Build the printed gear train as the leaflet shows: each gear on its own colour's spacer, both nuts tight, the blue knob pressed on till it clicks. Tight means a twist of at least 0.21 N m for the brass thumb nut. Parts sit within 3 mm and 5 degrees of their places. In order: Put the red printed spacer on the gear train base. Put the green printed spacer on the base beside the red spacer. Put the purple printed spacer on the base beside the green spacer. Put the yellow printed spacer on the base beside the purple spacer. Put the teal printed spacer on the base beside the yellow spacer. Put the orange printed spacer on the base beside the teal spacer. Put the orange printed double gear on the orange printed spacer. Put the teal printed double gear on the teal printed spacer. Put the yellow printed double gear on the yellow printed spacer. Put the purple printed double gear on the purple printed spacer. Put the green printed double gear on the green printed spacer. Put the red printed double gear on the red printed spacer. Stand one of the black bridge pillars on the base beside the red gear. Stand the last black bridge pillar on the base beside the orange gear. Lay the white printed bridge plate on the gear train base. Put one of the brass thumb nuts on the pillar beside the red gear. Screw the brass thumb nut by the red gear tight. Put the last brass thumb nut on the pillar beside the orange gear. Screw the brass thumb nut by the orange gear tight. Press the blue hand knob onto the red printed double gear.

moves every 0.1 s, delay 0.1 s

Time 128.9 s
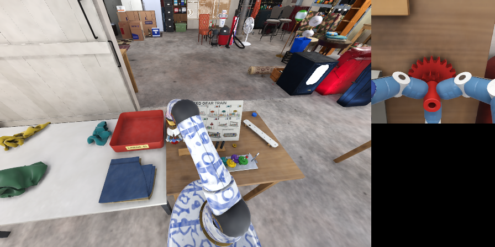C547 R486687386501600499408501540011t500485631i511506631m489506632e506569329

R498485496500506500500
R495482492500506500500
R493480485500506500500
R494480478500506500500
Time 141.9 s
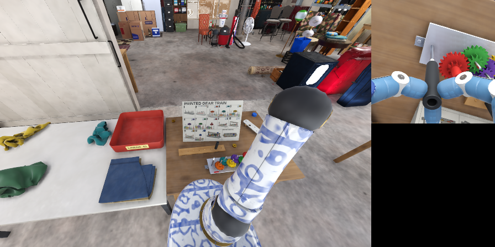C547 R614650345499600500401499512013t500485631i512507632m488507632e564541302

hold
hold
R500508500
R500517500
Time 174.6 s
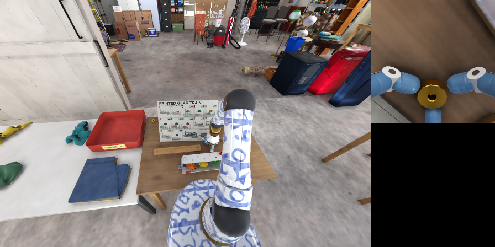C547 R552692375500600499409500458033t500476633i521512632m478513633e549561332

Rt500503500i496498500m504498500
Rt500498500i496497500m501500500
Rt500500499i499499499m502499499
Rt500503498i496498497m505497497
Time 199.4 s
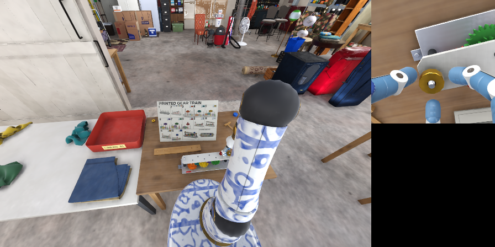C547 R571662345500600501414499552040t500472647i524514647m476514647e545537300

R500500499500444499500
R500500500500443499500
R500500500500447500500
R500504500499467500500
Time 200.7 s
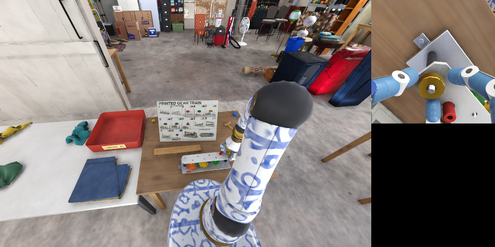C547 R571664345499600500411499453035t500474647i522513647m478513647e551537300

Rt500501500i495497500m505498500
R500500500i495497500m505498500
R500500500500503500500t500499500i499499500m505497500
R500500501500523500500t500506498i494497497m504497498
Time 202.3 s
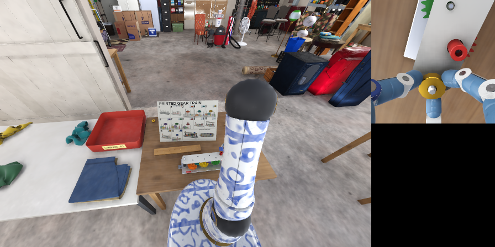C547 R572665345500600501517499599024t500478646i517509647m483511646e539539305

R501500498500557500500e482505507
R501500498500556500500
R500500498500557500500
R500500498500557500500
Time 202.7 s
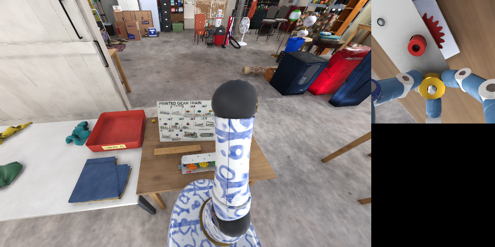C547 R572665345500600500585499553024t500478646i517509647m484510646e532541308

R500500498500557500500i483493492m511490493
R499500498500557500500e477512510
R499500498500557500500
R499500498500557500500
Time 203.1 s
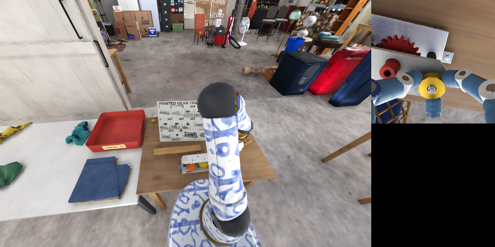C547 R572665345501600500596499472024t500478646i517509647m483510646e524545312

R499500498500557501500
R498500498500557501500
R498500499500557500500e476520513
R498500499500557500500
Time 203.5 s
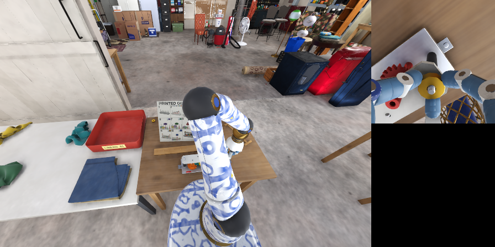C547 R571665345500600500543500410024t500478646i516509647m483509646e515551316

R498500500500557500500
R499500500500556501500
R499500500500557501500
R499500500500557501500e484523511
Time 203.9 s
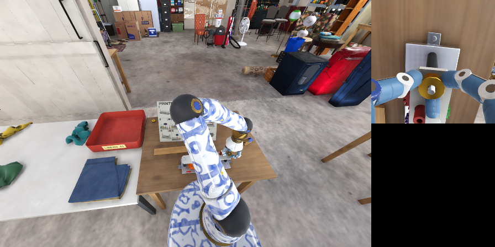C547 R571665345500600500461500408024t500478646i516510647m483509646e506559321

R499500500500553500500
R500500500500533500500i486492492m513491493
R500500500
Rt500509497i488493494m511493494
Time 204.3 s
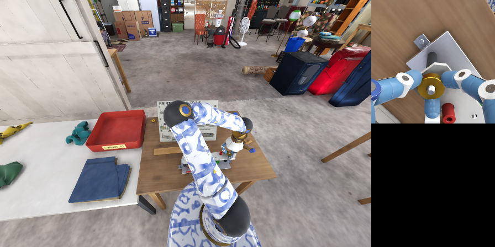C547 R571665345500600500411500455024t500478646i516509647m482509646e501567324

Rt500507497i490495495m509494495
Rt500506498i493496496m507496496
Rt500502499i497499499m503498499
R500498500t500499500i501500500m500500501
R500494500t500499500i501500500m499500500
R500492500500497500500t500499500i501501500m499500500
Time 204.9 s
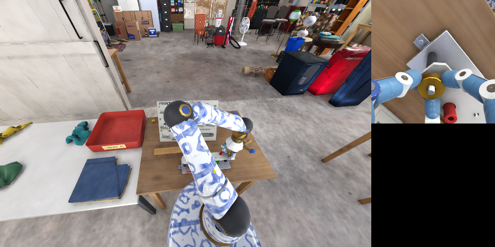C547 R571665345499600500410500456027t500476646i517510647m481510647e501567324

R500494500500477500500t500498499i501501499m498501499
R500497500499456500500t500495500i505503500m495503500
R501499500499445500500t500497500i506503500
R501500500500443500500m497503500e515480490
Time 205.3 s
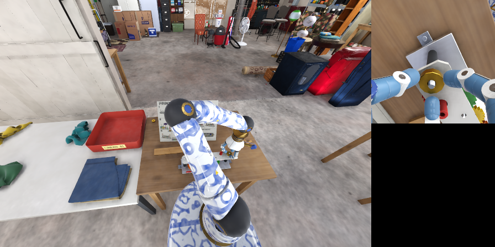C547 R571662345499600500429499430032t500474646i519511646m479511646e503562322

R501500499500443500500
R501499499500444499500
R501499500500443499500
R500500500500444500500
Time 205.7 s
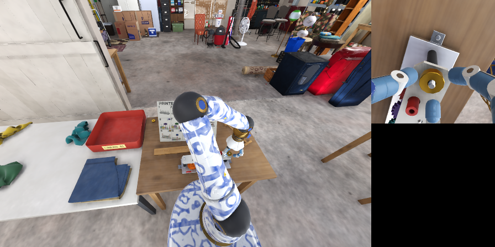C547 R571662345500600499505499400039t500472646i524514647m476514646e510554317

R500500501500444500500
R501499501500443500500
R501499500500443500500e520487489
R500499500500444500500
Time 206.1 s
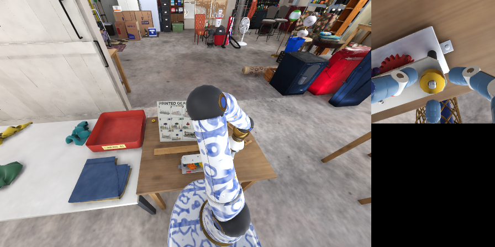C547 R572662345500600500578499437039t500472646i524514647m476514646e520546312

R499500500500444499500
R500500501500444499500
R500500501500443500500
R500499501499444500500
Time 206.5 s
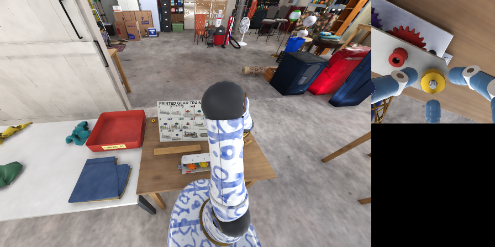C547 R571662345501600500599499516039t500472646i524514647m476514646e528541307

R500499500499444500500
R500500500500443500500
R499500500500443500500
R499499501500444500500e510497495
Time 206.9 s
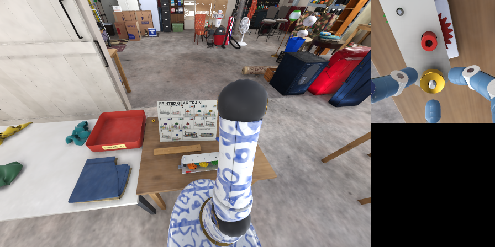C547 R571662345500600500554499584039t500472646i524514647m476514646e536539304

R500499500500444500500
R500500500500443500500
R500500500500444499500
R499500500500444499500
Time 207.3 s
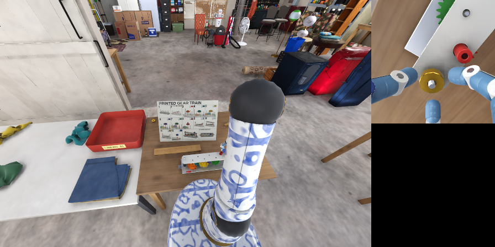C547 R571662345500600501473499596039t500472646i524514647m476514646e541537302

R499500499499443500500
R500500499499443500500
R500500500500444500500
R500500500500444499500
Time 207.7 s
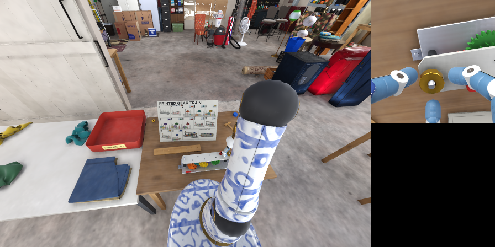C547 R571662345499600500410499544039t500472646i524514647m476514646e546537300

R500500499500444499500
R500500499500447500500
R500504500500467500500
R500507500
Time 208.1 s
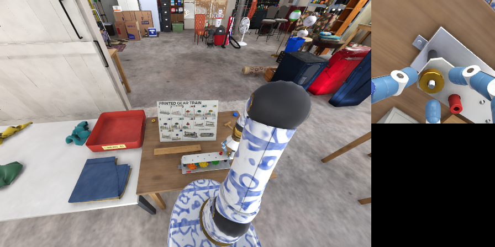C547 R571662345499600500406499465039t500472646i524514647m476514646e550537298

R500506500500498500500
hold
hold
hold
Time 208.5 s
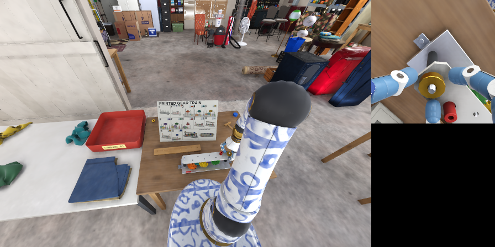C547 R571664345499600500411499455039t500472646i524514647m476514646e551537300

Rt500504500i495497500m504498500
hold
Rt500504500i495497500m504498500
Rt500504500i495497500m504498500
Rt500504500i495497500m504498500
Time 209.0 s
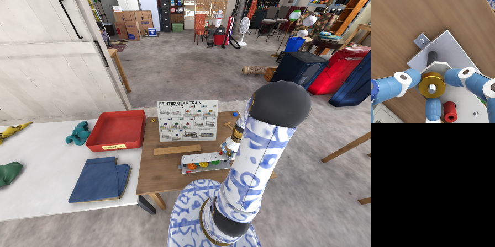C547 R571664345499600500411499455031t500476646i520511647m479512646e551537300

Rt500499500i499500500m504497500
R500500500500513500500m504497500e495500503
R500500500500535500500t500505498i493496497m504497498
R500500501500551500500t500509497i488493495m509495495
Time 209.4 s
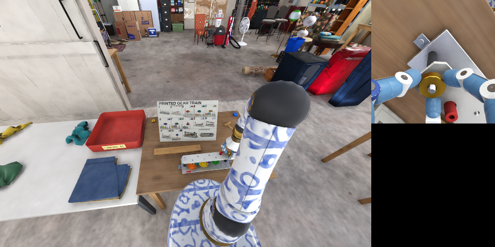C547 R571664345499600500408499461028t500476647i518511647m482511647e550537300

R501500501500556500500t500513495i484491492m513491492
R501500501500557501500
R501500500500557501500
R501500500500556500500t500511496m512490493
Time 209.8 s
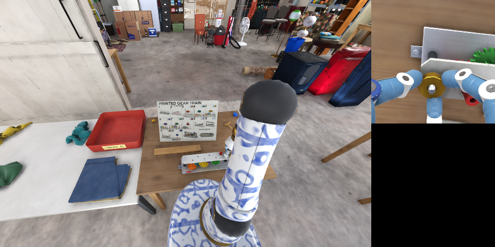C547 R571665345499600500408499539024t500478646i517510647m484511646e546538302

R501500500500557500500e486502505
R501500499500557500500
R501500499500557500500
R501500499500557500500
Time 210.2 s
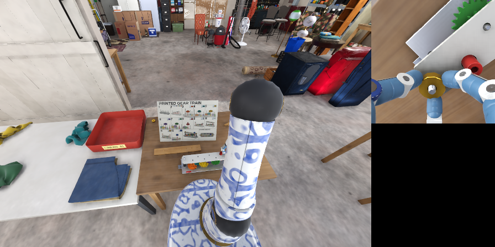C547 R571665345500600500467500594024t500479646i517510647m484511646e541539304

R501500499501557500500
R501500498501558500500
R501500498500557500500e482505508
R501500498500557501500i484492492m511489493
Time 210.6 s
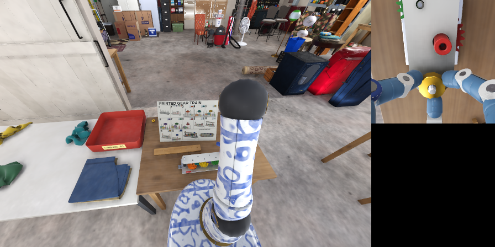C547 R572665345500600501549499587024t500479646i517510647m484511646e536540306

R500500498500557500500
R500500498500557500500
R500500498500556500500e478511510
R500500498500557500500
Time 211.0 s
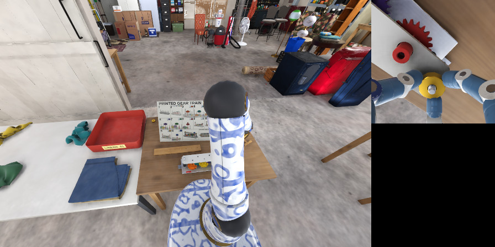C547 R572665345501600500598499521024t500478646i517510647m484511646e528543310

R499500498500557500500
R499500498500557500500
R499500498500557500500
R498500499500557500500e476519513
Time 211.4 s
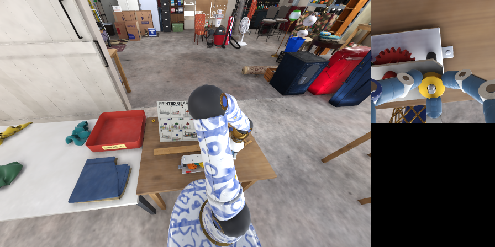C547 R572665345501600500581499441024t500478647i516510647m484510646e518548314

R498500499500556501500
R498501499500556501500
R499500499500557500500
R499500500500557500500e480523511
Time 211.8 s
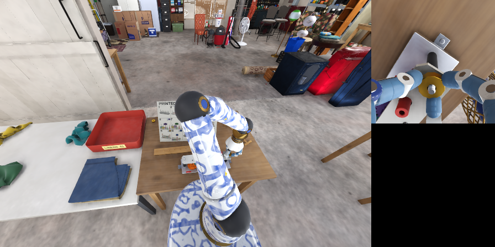C547 R571665345500600500510500401024t500478647i516510647m484510646e509556319

R499501500500557500500
R499500500500557501500t500512495m511491494
R499500501500557501500
R500501501500544500500
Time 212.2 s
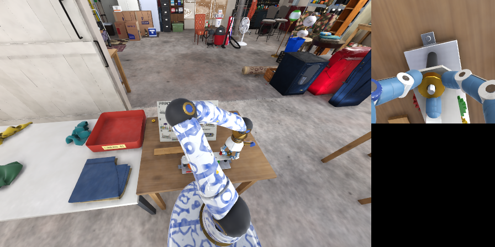C547 R571665345500600500432500426024t500478647i516510647m483510646e502565323

R500500500500521500500
hold
Rt500511496i488493494m509492495
R500500500500500500500t500509496i490494495m507493496
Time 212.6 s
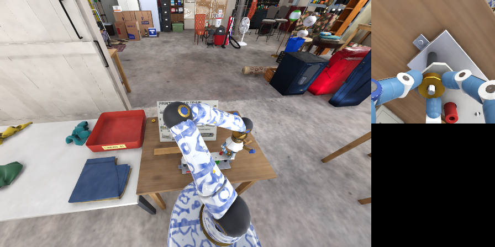C547 R571665345499600500409500459024t500478647i516510647m483510646e500568325

Rt500504498i495497498m504496498
Rt500501500i499500500m501500500
R500497500t500499500i501500500m500501500
R500492500t500499500i501501500m499501500
R500492500500488500500t500498499i502501499m498501499e500496496
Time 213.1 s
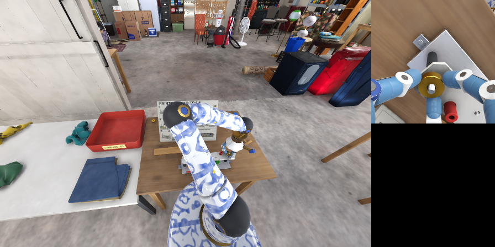C547 R571664345499600500409499459028t500476647i517511647m482512647e500568325

R500495500500466500500t500498500
R501499500499450500500t500496500i507503500m495502500
R501500500499444500500
R500500500500443500500
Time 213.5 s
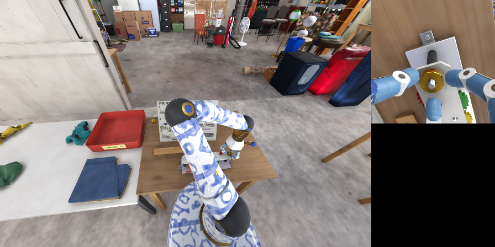C547 R571662345499600499442499418035t500473647i521513647m478513646e502563322

R500499500500444500500m498501500e515480489
R501499499500444499500
R500500500500444499500
R500500500500444500500
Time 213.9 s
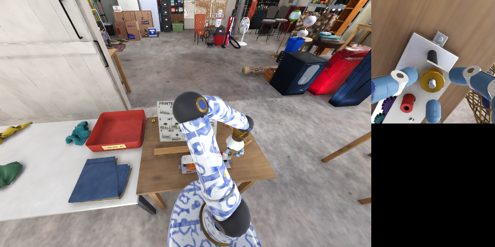C547 R571662345500600499522499403040t500472647i524514647m476514646e509554317

R501499500500444500500
R501499501500444500500
R500499501500444500500e520487490
R500499500500444500500
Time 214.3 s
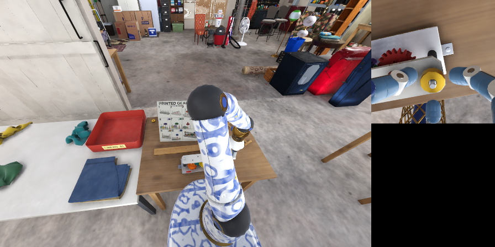C547 R571662345500600500587499451040t500472647i524514647m476514646e519546312

R500500500500444500500
R500500500500444500500
R500500501500444499500
R500499501500444499500
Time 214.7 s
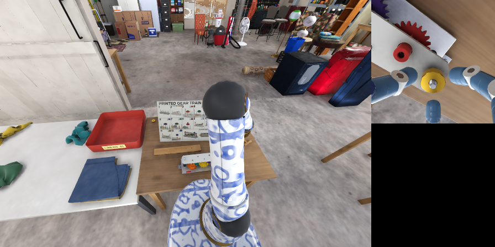C547 R571662345500600500595500532040t500472647i524514647m476514646e528542308

R500499500500444500500
R500502500500457500500
R500506500499479500500
R500507500
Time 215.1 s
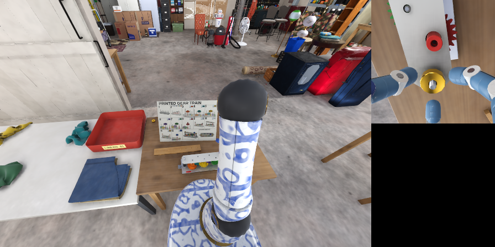C547 R571663345500600501552499585040t500472647i524514647m476514646e535539304

hold
R500501500
R500500500
hold
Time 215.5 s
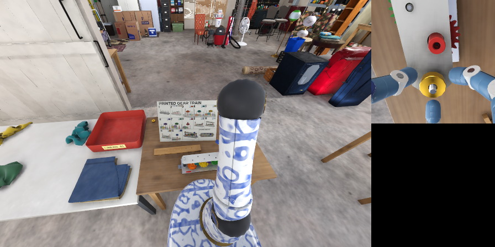C547 R571664345500600500551500586040t500472647i524514647m476514646e536540306

Rt500505500i495497500m504498500
hold
Rt500505500i495497500m504498500
Rt500505500i495497500m504497500
Rt500505500i495497500m504497500
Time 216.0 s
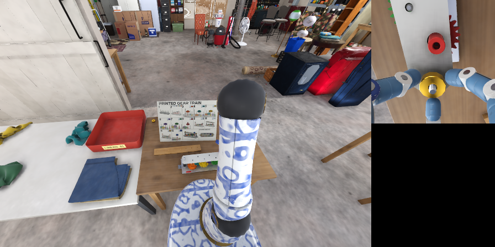C547 R571664345500600500551500586030t500477647i519512647m480512646e536540306

Rt500500499i499499500m504497500
R500500500500513500500t500503499i496497498m503499499e494502503
R500500500500536500500t500509497i489493495m508495496
R500500500501553500500t500512496i486492493m511493494
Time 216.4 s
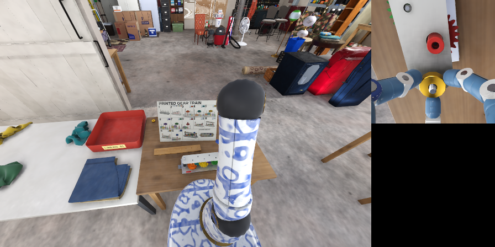C547 R571664345500600500563500578027t500478647i519510647m482511647e533541307

R501500499501559500500t500512495i484493492m512491493e481508509
R501500499500553500500t500513494i483492491m513490492
R501500500500543500500t500514494i481491490m514489492
R501499499500535500500
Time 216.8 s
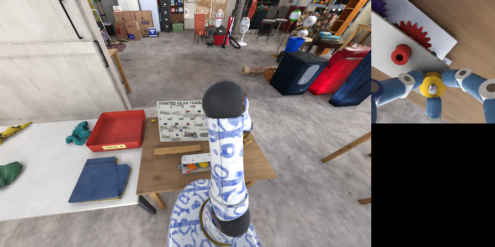C547 R572665345501600500599499517024t500479647i518509647m483511646e527543310

R501499499500532500500
R501500499500532500500
R500499499501532500500
R500499499500532500500e485509506
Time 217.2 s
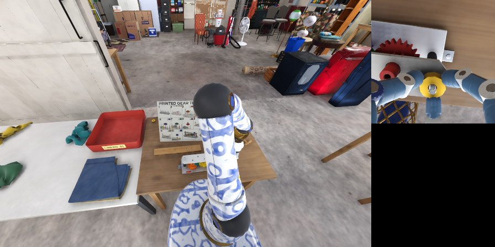C547 R572665345500600500594500467024t500479647i517509647m483510646e522546312

R500500499500532500500
R500499499500532500500t500513494i483494492m512490493
R500499498500532500500t500511495i485495493m510491494
R500500499500532500500m509491494
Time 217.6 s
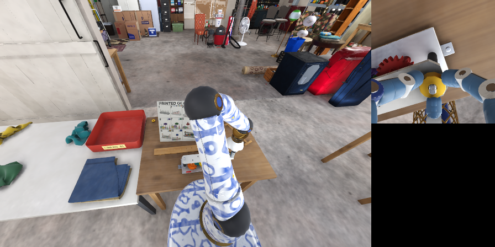C547 R572664345500600500569500427024t500479647i518509647m483511646e517549315

R500499499500532500500t500512494i483495492m511490493
R500499499500532500500t500514494i481494491m512489493
R500500499500532500500m512488492e486513508
R500499498500533500500i480495490
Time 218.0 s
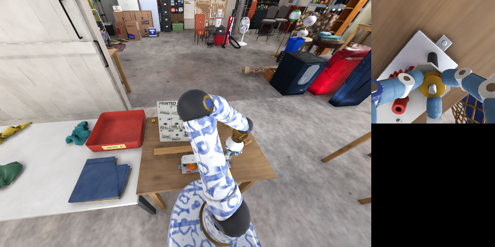C547 R571664345500600500528500404024t500479647i518508647m484511646e512553317

R500499498500533500500m511486493
R499499499500533500500i479498491
R499499499500533501500i479500491m509483492
R499500499500528501500
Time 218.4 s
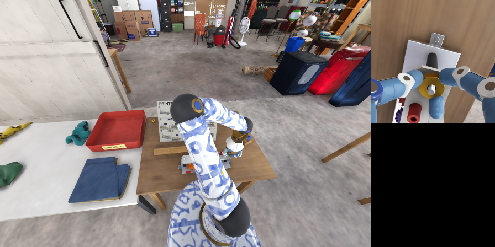C547 R571664345501600500480500402024t500479647i517506646m485514646e507558320

R499500499499519500500i480501492m508479492
R498500500499513500500
R498500500500511500500
R498500500500511501500t501515493i482500493m507479492
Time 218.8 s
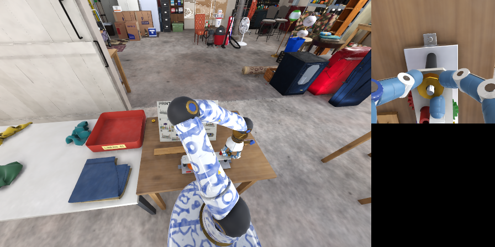C547 R572665345500600499451500413023t500478647i516507646m486514646e504562322

R499500500500511501500i485497493
R499500501500511500500e495507503
R500500500500511500500i488493494m506480493
R500500500500511500500
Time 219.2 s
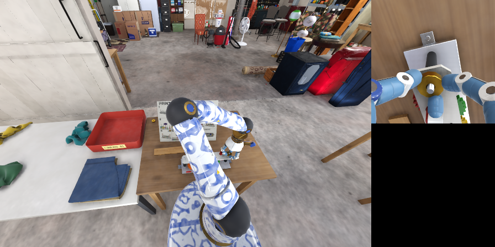C547 R571664345500600500438500421023t500477647i514512646m486512646e503563323

R500500500500512500500
R500500500500512500500
R500500500500511500500i485494493
R501500500500516500500
